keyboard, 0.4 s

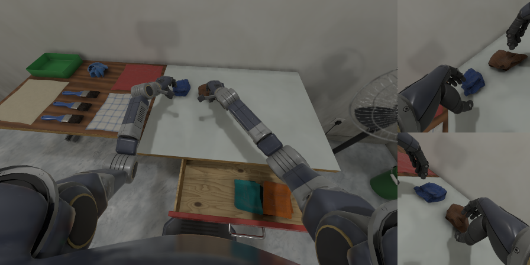R 57 559 603, -16 91 38, -13 -40 91, 49, tips 14 15 124, 21 79 125, 4 79 125, -12 80 121, -28 82 110. L -142 555 627, 20 91 35, -24 39 -89, 54, tips 15 -12 124, 21 -81 125, 4 -81 125, -12 -82 122, -27 -84 109. Base. Head 5 57. Camera 1432, 0 84 54, 100 0 0

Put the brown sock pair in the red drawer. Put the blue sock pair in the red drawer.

R> a11 f8 w33 k5 e3 l1 L> d18 f10 w33 k5 e1 j1
